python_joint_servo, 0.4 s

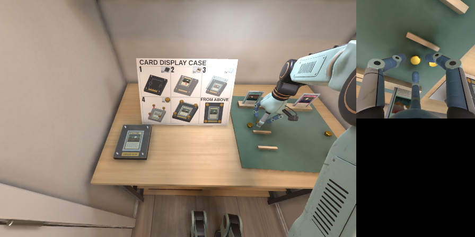R joints 15 23 91 3 56 -103, 487 -137 50, -1 0 -100, 7 100 0, 48, tips 0 -32 147, 28 16 146, -28 16 146. Torso joints 167. Base. Camera 55 216 571, 62 5 -79, 8 -100 0
arm.servo_j([0.270, 0.396, 1.586, 0.055, 0.983, -1.793])
arm.gripper.move(0.048)
arm.move_thumb(0.000, -0.032, 0.147)
arm.move_index(0.028, 0.016, 0.146)
arm.move_middle(-0.028, 0.016, 0.146)
torso.move(0.167)
base.move(0.000, 0.000, 0.000)

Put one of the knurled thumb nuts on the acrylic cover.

arm.servo_j([0.266, 0.429, 1.600, 0.056, 0.936, -1.793])
arm.gripper.move(0.045)
arm.move_thumb(0.000, -0.031, 0.146)
arm.move_index(0.026, 0.015, 0.147)
arm.move_middle(-0.027, 0.015, 0.146)
